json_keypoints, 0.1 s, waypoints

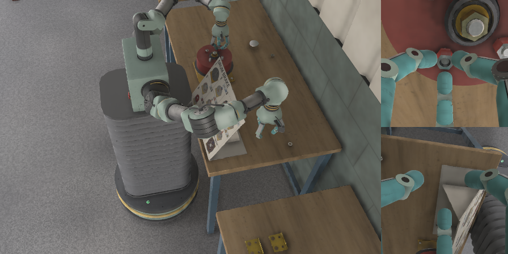R 444 -429 323, 1 1 -100, -93 36 0, 50, tips 0 -33 147, 28 16 147, -28 17 146. L 449 290 157, 0 0 -100, -93 -36 0, 19, tips 0 17 146, 16 -9 146, -15 -8 146. Base. Camera -30 -1243 1518, 12 59 -80, 98 -20 0
{"right": {"points": [443.0, -429.2, 443.5, 476.4, -441.4, 323.6, 411.2, -415.8, 323.4], "thumb": [0.0, -33.4, 146.6], "index": [28.4, 16.3, 146.6], "middle": [-28.4, 16.5, 146.3]}, "left": {"points": [448.9, 289.6, 277.2, 431.3, 282.6, 157.1, 467.6, 296.5, 157.3], "thumb": [0.0, 17.1, 146.1], "index": [15.6, -8.9, 145.8], "middle": [-15.0, -8.4, 145.9]}, "base": [0.0, 0.0, 0.000]}

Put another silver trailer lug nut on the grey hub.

{"right": {"points": [443.1, -428.8, 443.4, 476.6, -441.2, 323.5, 411.0, -415.8, 323.2], "thumb": [0.0, -33.7, 147.0], "index": [28.7, 16.0, 146.8], "middle": [-28.5, 16.7, 146.5]}, "left": {"points": [450.4, 291.2, 279.2, 437.3, 272.9, 159.5, 461.6, 306.2, 158.9], "thumb": [0.0, 19.1, 146.1], "index": [15.6, -9.9, 145.8], "middle": [-15.6, -8.4, 146.1]}, "base": [0.0, 0.1, 0.001]}
